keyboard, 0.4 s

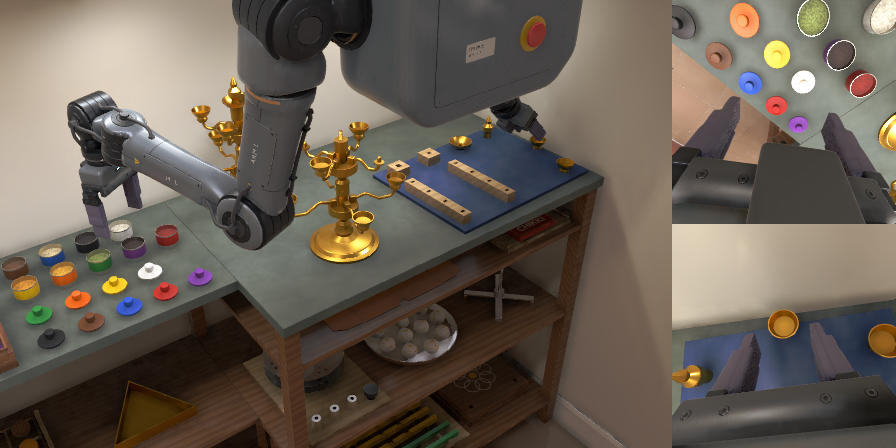R 458 825 1628, 58 70 42, 60 -1 -80, 56. L -436 728 1135, 0 100 0, 36 0 93, 94. Base. Camera 898, -2 56 83, 100 3 0

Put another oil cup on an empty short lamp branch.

R> d10 f9 w7
